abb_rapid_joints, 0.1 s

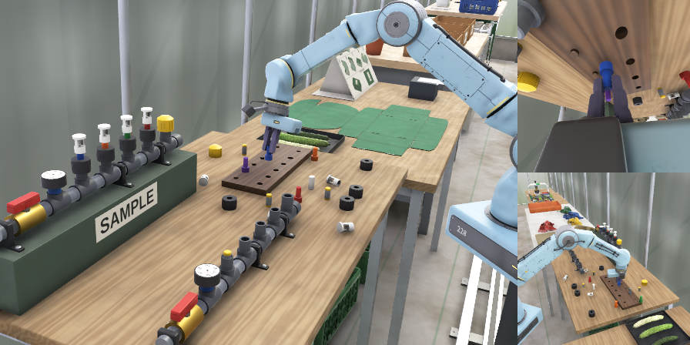R joints 49 51 1 75 3 61 73, 515 -444 66, 24 14 -96, -51 86 0, 11. Torso joints 511. Base. Camera 1078 882 571, -35 -86 -37, -93 36 5
MoveAbsJ [49.3,50.8,0.6,75.1,2.5,61.4,72.7], vmax, fine, tool0;
g_MoveTo 10.9;
Set_torso [511.4];
Set_base [0.0,0.0,0.0];

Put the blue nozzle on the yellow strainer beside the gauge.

MoveAbsJ [45.4,47.7,0.1,78.2,3.3,60.4,76.1], vmax, fine, tool0;
g_MoveTo 9.2;
Set_base [0.0,-0.1,0.0];
